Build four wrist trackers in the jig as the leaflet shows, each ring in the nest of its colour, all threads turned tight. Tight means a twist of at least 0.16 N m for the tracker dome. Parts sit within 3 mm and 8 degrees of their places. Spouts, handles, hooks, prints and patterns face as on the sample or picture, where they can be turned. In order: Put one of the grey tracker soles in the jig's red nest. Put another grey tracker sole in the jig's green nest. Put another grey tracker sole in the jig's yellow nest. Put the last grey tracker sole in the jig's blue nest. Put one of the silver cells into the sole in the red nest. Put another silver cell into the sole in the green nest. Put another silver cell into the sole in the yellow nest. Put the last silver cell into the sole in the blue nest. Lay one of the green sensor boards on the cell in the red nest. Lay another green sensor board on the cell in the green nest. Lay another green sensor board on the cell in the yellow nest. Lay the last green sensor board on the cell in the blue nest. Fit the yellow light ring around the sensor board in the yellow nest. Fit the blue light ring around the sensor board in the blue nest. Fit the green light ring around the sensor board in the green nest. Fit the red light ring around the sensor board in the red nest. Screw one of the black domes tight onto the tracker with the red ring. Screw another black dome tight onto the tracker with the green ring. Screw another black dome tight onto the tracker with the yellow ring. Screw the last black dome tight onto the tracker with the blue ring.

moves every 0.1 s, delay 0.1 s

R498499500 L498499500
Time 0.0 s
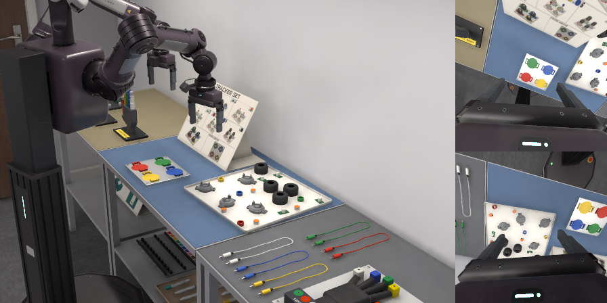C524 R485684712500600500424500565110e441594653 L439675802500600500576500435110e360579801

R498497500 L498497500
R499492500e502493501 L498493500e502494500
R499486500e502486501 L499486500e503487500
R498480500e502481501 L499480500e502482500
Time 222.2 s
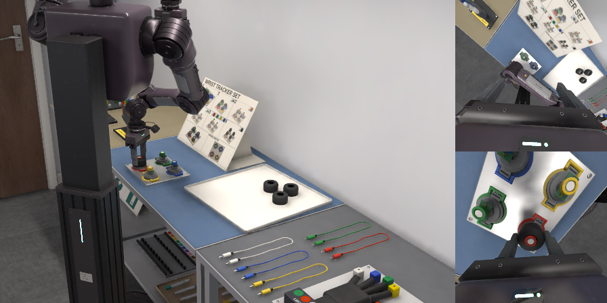C524 R415747784501600500452500412053e472666736 L450632794500600500594500466110e377541762

R498500500500551500500
R498500500501552500500
R499500500501551501500
R499500500500551501500
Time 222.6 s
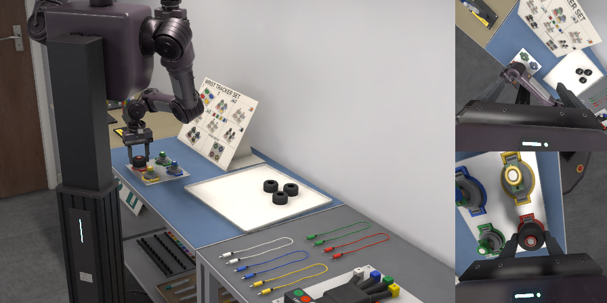C524 R415747784501600500404501471053e468671729 L450632794500600500594500466110e377541762

R499500500500550500500
R499500500501542500500
R499500500501532500500
R499500500500525500500
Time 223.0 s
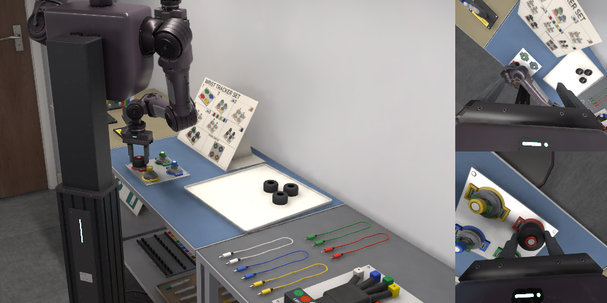C524 R415747784500600500407500537053e463676719 L450632794500600500594500467110e377541762

R499500500500520501500
R499499500500512501500
R499499499501505500500
hold
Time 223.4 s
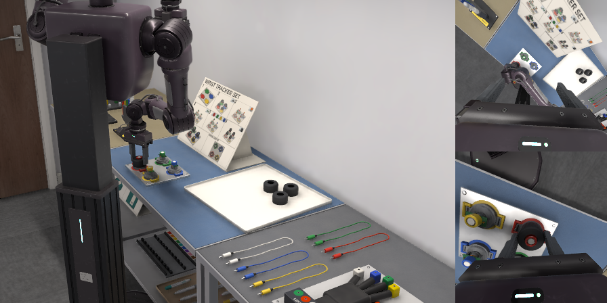C524 R415747784500600500417500556053e461677716 L450633795500600500594500466110e377541762

hold
R498499499500502500510
R498499499500502500509
hold
hold
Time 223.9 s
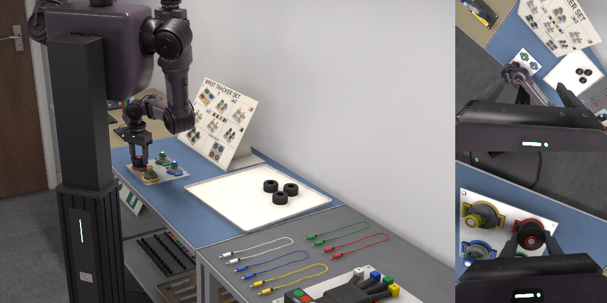C524 R415747784501600500417500556053e462677716 L450633795500600500594500466110e377541762

hold
hold
hold
hold
R500500499500493500500
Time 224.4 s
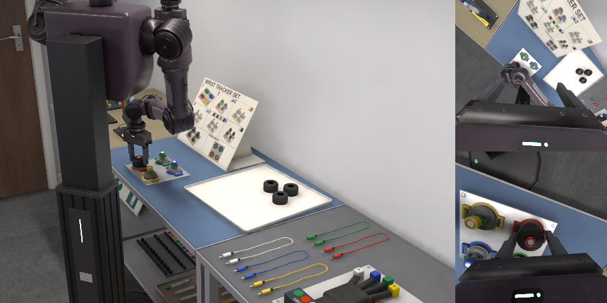C524 R415747784500600500418500557062e461677716 L450632795500600500594500467110e377541762

R500499499500484500500
R500498499500472500500e506495515
R500498500500462500500
R500498500500455500500
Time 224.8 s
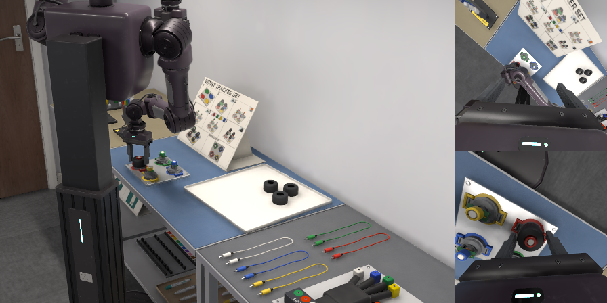C524 R415747784500600500407500536062e463676719 L450633794500600500594500466110e377541762

R499498499500452500500
R500498499500452500500
R500498499500452500500
R500498499500452500500
